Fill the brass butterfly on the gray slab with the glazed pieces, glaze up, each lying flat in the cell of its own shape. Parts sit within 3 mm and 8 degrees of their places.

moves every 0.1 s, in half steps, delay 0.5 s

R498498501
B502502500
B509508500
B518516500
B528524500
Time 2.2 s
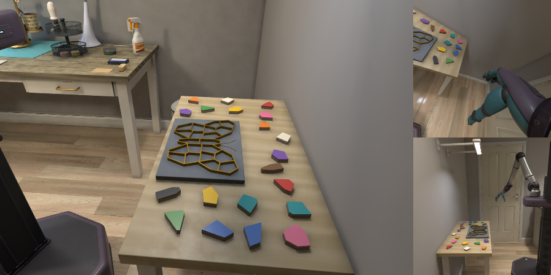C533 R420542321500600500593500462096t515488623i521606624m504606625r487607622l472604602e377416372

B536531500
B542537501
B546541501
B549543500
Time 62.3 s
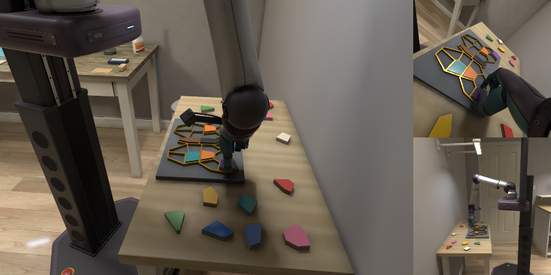C533 R512600380500600500501500600026t515518625i515573626m507544563r490542556l478542551e495471387

R543510377500576500500r500500502l500500502e471534427
R540530382502576499500m499500502
R529538412500560497500l500500502
R517536443499542498500m500500501
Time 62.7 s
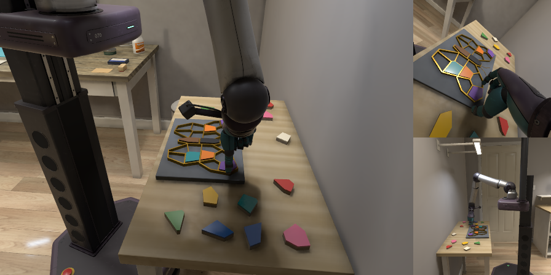C533 R514595374500600500516500599041t515509625i515585626m507544570r490540564l479539556e493467385

R508524474
hold
hold
hold
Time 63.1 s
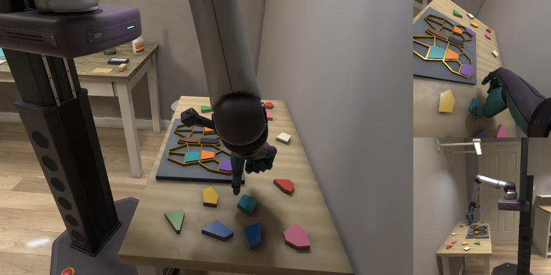C533 R521598355499600501554500584041t515509625i515585626m506543574r490540566l479539558e489473374

hold
R500512500t500503500i500496500
R500524500
R498530501
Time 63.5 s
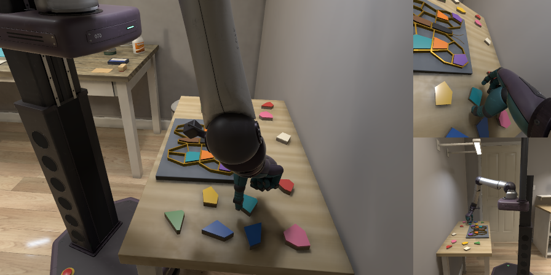C533 R523601352499600500562500579041t515509625i515585626m506543574r490540566l478539559e488476372

R498524501t500503500i500495500
R498514501i500495500
Rt500503500i500495500
R498502501t500503500i500494500
Rt500504500i500494500
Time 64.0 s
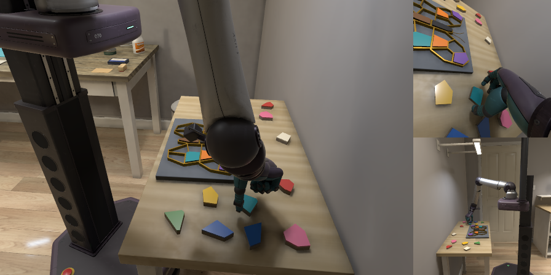C533 R523604352499600500562500579036t515511625i515581626m506543574r490540566l478539559e489479371

Rt500504500i500493500
R498496501t500505500i500493500
R498482501t500505500i500493500
R497464502500502500500t500502499i500496499
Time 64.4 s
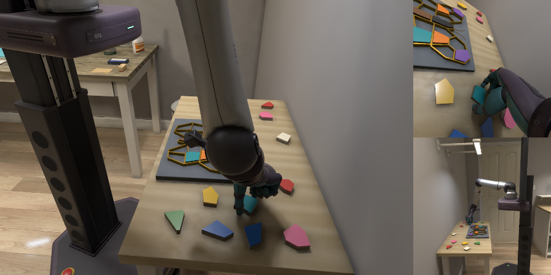C533 R523606352500600500562500579030t515514625i515575626m506543574r490540566l478539559e489481371

R494442512500516500500t500507499i501492498m500500498r500500499l501500499
R491430524500532500500t501510498i502490497m500500497r500500497l501500497
R483436545500552500500m500500497
R476454559502566499500t501511498m500500497r500500497
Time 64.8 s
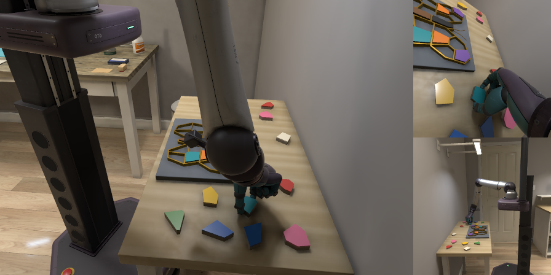C533 R523606352500600500562500579025t515517625i515570626m507543574r490540566l478539559e489481371

R470476574502574499500m500500497r500500497l500500498
R466488579500578500500i501490498m500500497l500500498
R464496583500580500500m500500497r500500497l500501498
R463498584501580502500
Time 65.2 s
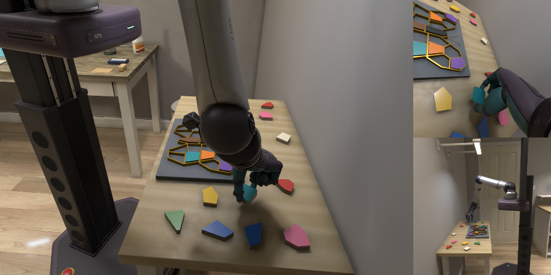C533 R522596355500600500572500569023t515517624i515568625m507544572r490540563l479539557e487468374

R461500586501580502500m500500497r500501497l500501498e530480572
R463500584500580503500
R463500582498580501500m500500497l500501498
R465498580498580501500r499501499
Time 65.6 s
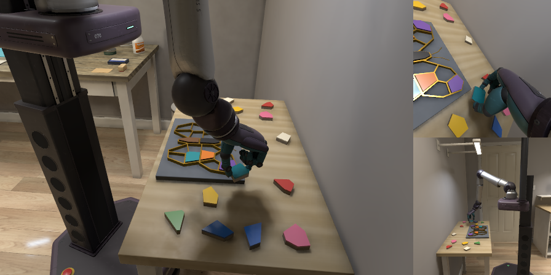C533 R518593366501600500593499538023t515518624i515568626m507544569r490540561l479540555e484459376

R463498579498580501500
R465498578498580501500m500501499r499501499
R466500579497580500500
R467500581497580500500
